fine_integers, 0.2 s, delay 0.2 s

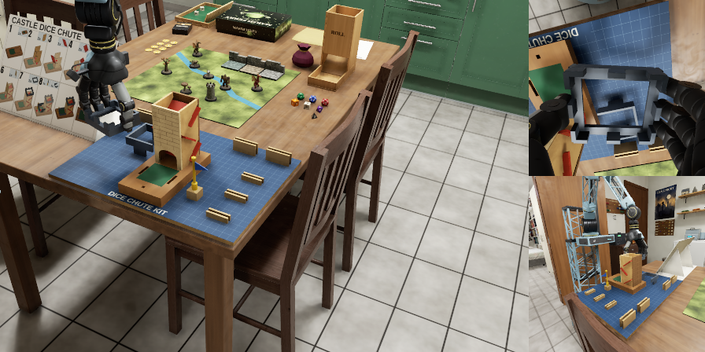R 608 -57 175, 1 1 -100, 37 93 2, 100, tips 0 -65 176, 30 58 178, 0 58 178, -30 59 178. Base. Camera -424 -832 855, 78 27 -57, 35 -93 5
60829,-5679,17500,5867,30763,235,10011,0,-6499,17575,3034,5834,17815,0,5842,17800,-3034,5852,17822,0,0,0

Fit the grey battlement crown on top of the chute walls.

61732,-9108,24109,12654,28714,235,8558,0,-3019,17282,3034,3848,17717,0,3901,17703,-3034,3975,17728,-15,-1,2
